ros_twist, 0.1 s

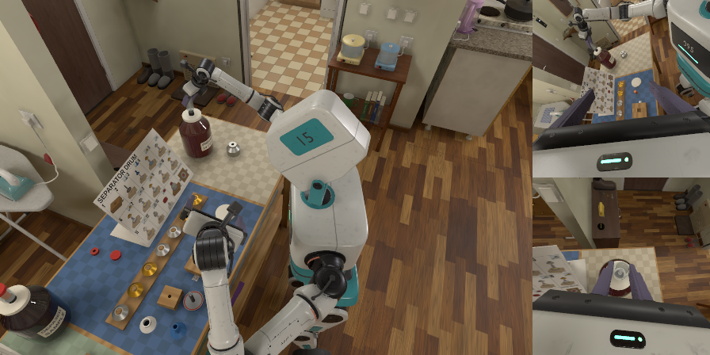R 601 -622 315, 47 -29 -83, -52 -85 0, 35. L 355 98 516, 15 -78 -61, -89 17 -43, 128. Camera 197 592 1269, 3 -63 -77, -100 -4 0

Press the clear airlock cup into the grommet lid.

right_twist: {linear: {x: 0.000, y: 0.000, z: 0.000}, angular: {x: 0.00, y: 0.00, z: 0.00}}
right_gripper: {position: 0.025}
left_twist: {linear: {x: 0.000, y: 0.000, z: 0.000}, angular: {x: 0.00, y: 0.00, z: 0.00}}
left_gripper: {position: 0.128}
